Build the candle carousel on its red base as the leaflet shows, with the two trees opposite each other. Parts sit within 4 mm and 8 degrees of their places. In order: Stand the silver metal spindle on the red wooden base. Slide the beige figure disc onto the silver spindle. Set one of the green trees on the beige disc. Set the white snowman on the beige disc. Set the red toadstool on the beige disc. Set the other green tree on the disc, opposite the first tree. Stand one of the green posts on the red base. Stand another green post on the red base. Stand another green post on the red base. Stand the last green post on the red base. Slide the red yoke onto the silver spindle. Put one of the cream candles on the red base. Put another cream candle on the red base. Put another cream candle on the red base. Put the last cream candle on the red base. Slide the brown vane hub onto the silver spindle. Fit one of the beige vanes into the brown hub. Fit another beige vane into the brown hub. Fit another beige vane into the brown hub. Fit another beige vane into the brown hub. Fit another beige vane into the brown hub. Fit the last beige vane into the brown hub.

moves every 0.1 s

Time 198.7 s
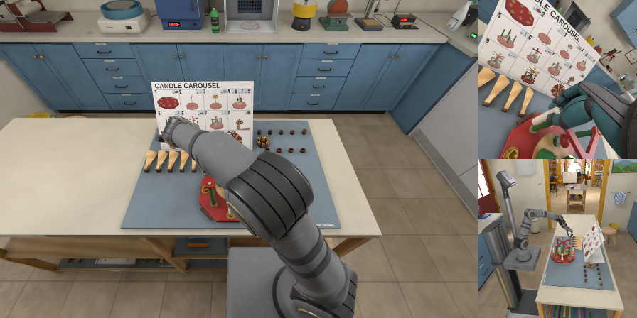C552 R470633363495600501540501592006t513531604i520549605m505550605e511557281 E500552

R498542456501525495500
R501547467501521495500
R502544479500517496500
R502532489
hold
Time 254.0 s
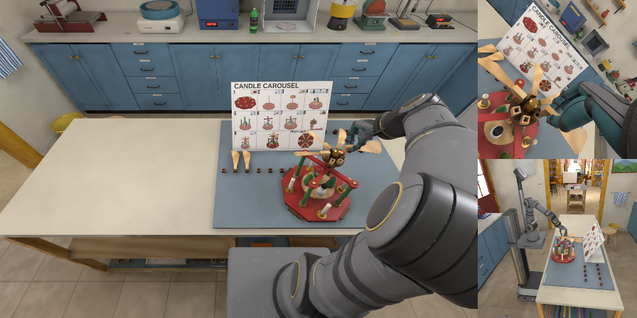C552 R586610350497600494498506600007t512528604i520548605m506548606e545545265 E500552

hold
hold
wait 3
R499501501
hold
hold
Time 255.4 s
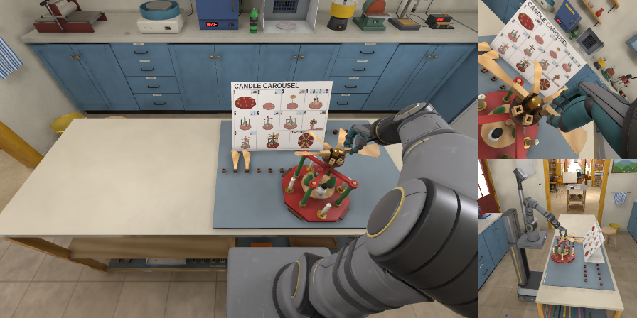C552 R585613349498600498503502600007t512528604i520548605m506548606e545545263 E500552

R500512500502499500500
R500511501501497500500
R500508501
R500504501500498500500
hold
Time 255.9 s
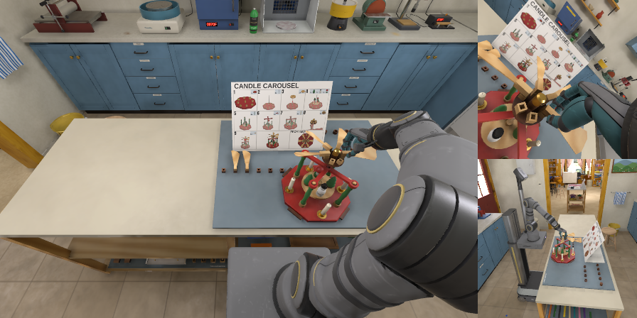C552 R585617349498600499501501600007t512528604i520548605m506548606e545545264 E500552

hold
R501500501
hold
Rt501509498i499495498m500495498
Rt500503499i500498499m500498499
Rt500499500i500501500m500501500
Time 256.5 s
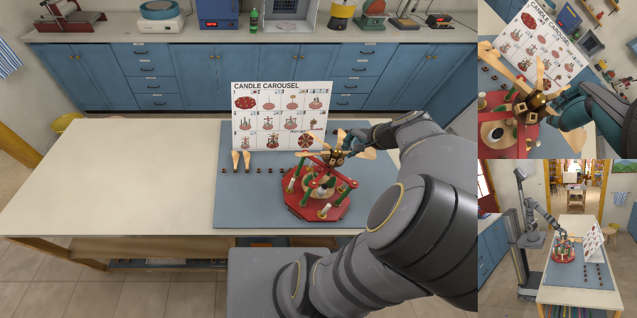C552 R585617350498600499500501600008t512528604i520548605m506548606e545545264 E500552

Ri500502500m500502500
Rt500499500i500502500m500502500
Rt500498500i500503500m500502500
Rt500497500i500503500m500503500
Ri500504500m500503500
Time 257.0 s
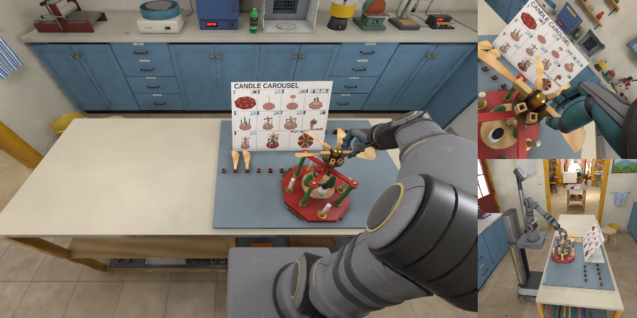C552 R585617350498600499500501600014t512525604i520552605m506552606e545545264 E500552

Rt501499500m500504500
hold
Rm500501499
hold
hold
R500489500
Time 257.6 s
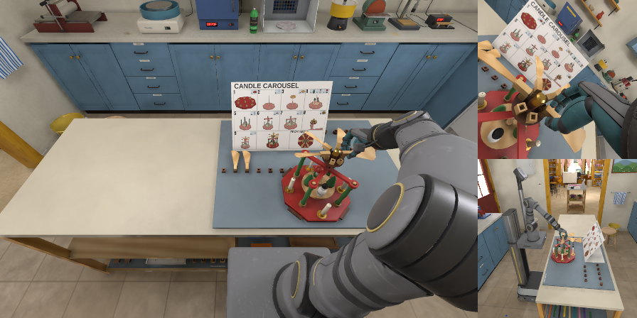C552 R585617350498600499500501600018t512524604i520554605m506555605e545545264 E500552

R499477500i500501500
R496466502498504500500
R492464505497509500500t500499500m500501500
R482469510495516500500
R473477515494520501500
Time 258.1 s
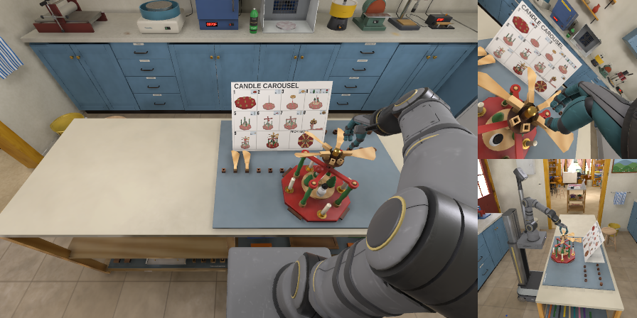C552 R582605351497600496510504599019t512523604i520555605m506555605e544545261 E500552

R464487519493523501500
R459496522493525501500
R455505523494526501500
R452513524495526500500i500501500m500501500
R450521523495526500500
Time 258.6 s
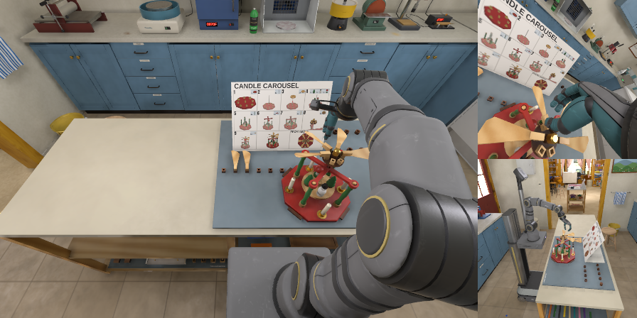C552 R567605358494599489539513591020t512523604i520555605m506556605e542545263 E500552

R448528523496526499500t500499500
R446534522496526498500
R444537522497526496500
R444539520498526495500
R444541519500526495500
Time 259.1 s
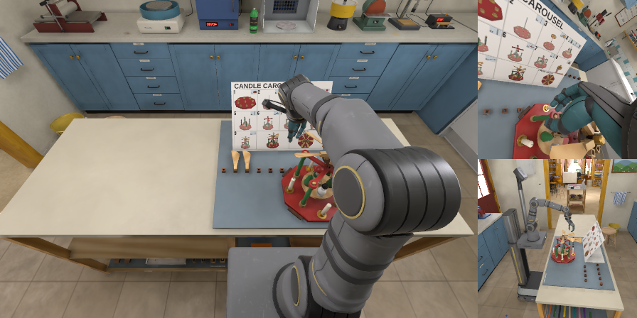C552 R546617366493599485568516572021t512522604i520556605m506556605e541547277 E500552

R447544517501526495500
R450547515502526495500
R453550513502526495500e472527547
R456553512503525495500
R459555511503525495500
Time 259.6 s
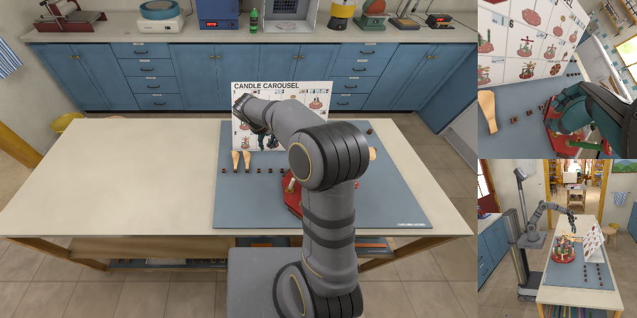C552 R525638373495599489590509542021t512522604i520556605m506556605e533556296 E500552

R462557510504525495500
R465557509504525495500
R469556507504525495500
R475551506503523495500
R482544504503521496500
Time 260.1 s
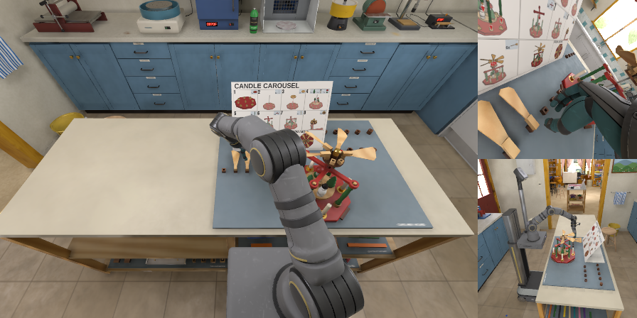C552 R513659376500600494600501510021t512522604i520556605m506556605e520574311 E500552

R490530502502514497500
hold
R499506500
hold
hold
hold
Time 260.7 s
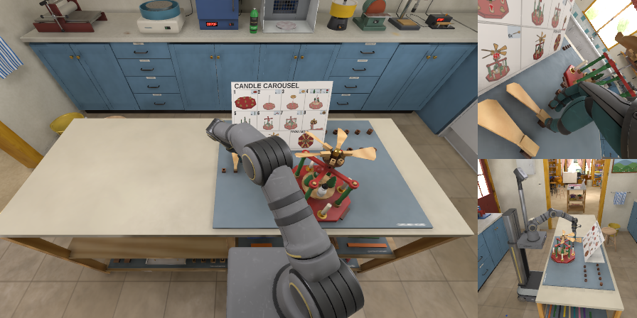C552 R511665377501600496600499501021t512522604i520556605m506556605e516582314 E500552

hold
hold
R501499500
R502499500
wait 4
R501505500500501501500
R501511501t501502500i500498500m500498500
R501516501t501504500i500495500m500496500
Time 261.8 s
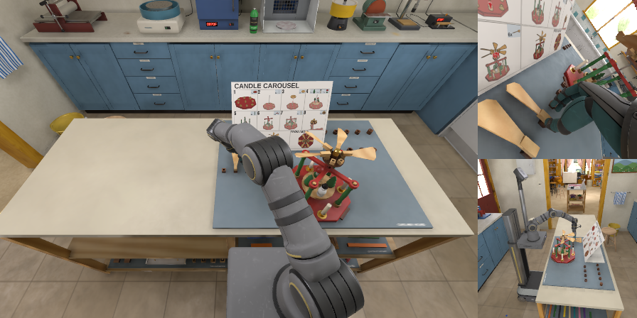C552 R511665377501600496600499500021t512522604i520556605m506556605e516582315 E500552

R501517501
R501513501t500504500i500495500m500496500
Ri500495500m500496500
Rt500503500i500495500m500496500
Rt500503500i500495500m500495500
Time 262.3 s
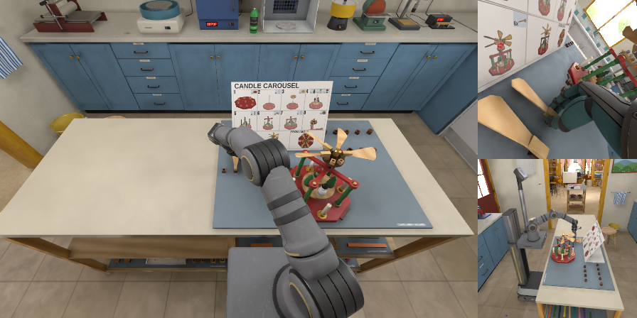C552 R511671377500600495600500500010t513527604i520549606m506550605e516585316 E500552

Rt500498500i500500499m500495500
Rt500503499i499497499m499499499
R500498500t501509497i499495498m499498498
R500489500t502515496i499493498m499496497
R501478499500499501500
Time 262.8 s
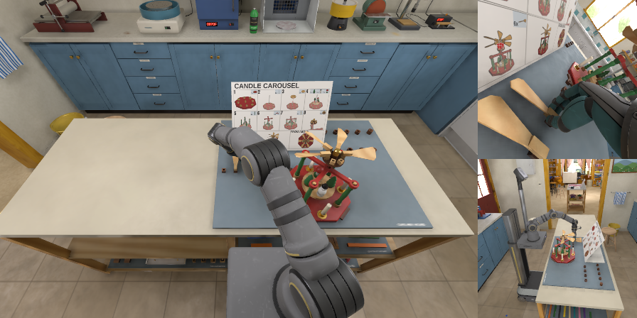C552 R511670377500600496600500500008t513528604i520548605m505549605e516585315 E500552

R505465498500492502500m500494497
R510457497499485503500i498492497
R517454496498478503500t501512496
R522454494498475504500e527453474
R525456493498474504500
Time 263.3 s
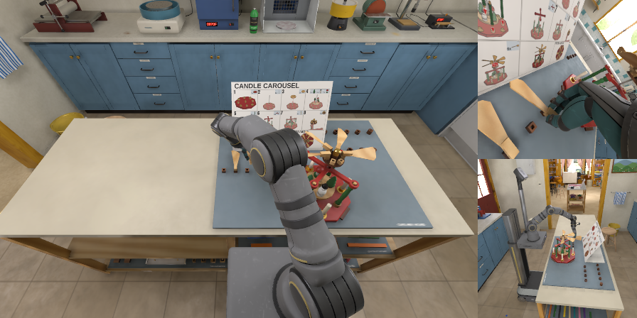C552 R515655376498600494598503519007t513528604i520548605m506549605e521571309 E500552

R527458492497474504500
R528460491497473503500
R528462491497473503500
R528464491498473503500
R527466491498474503500
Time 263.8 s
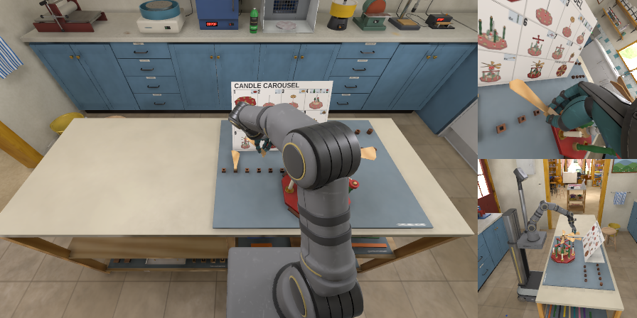C552 R525640373496599490585509552007t512528604i520548605m506549605e532556296 E500552

R527468490498474503500
R526470490498474502500
R525472490498473502500
R523474489499473502500
R522476489499473503500
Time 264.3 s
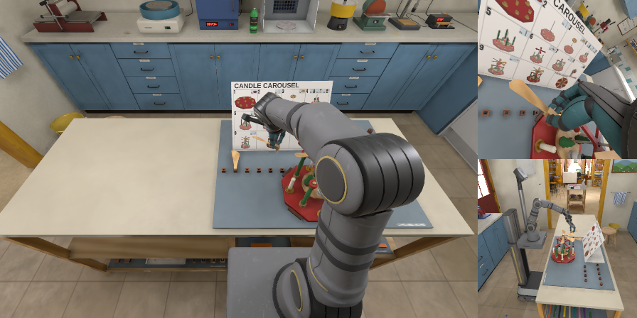C552 R534628369497599486561513578007t512528604i520548605m506549605e539548282 E500552

R522477489499473503500
R521478489500473502500
R520478489500473502500
R519478488500473501500
R519479488500473501500
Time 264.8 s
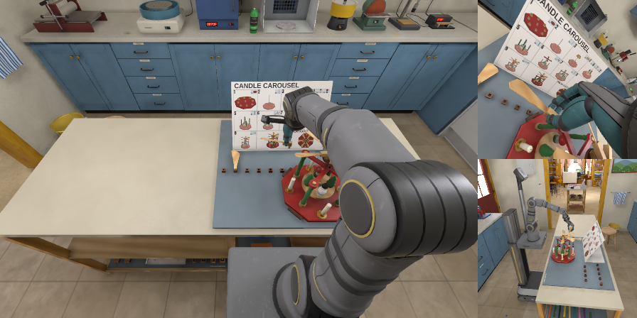C552 R542619364499599485529515595007t512528604i520548605m506549605e541546271 E500552

R519479488501472501500
R519480488501472501500
R519481487501472501500
R520482486501472501500
R520483486502473501500
